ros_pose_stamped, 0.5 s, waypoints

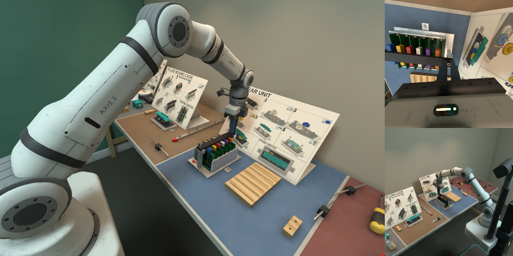R 705 91 130, 0 0 -100, 97 26 0, 8. Base. Camera 171 -338 517, 51 70 -51, 82 -58 3
pose: {position: {x: 0.7050, y: 0.0911, z: 0.1297}, orientation: {x: -0.609, y: -0.793, z: -0.001, w: 0.002}}
gripper: {position: 0.0077}
base: {forward: 0.0000, left: 0.0000, turn_left: 0.000}

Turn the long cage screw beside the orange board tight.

pose: {position: {x: 0.7050, y: 0.0903, z: 0.1303}, orientation: {x: -0.955, y: -0.297, z: 0.002, w: 0.002}}
gripper: {position: 0.0000}
base: {forward: 0.0001, left: 0.0000, turn_left: 0.000}
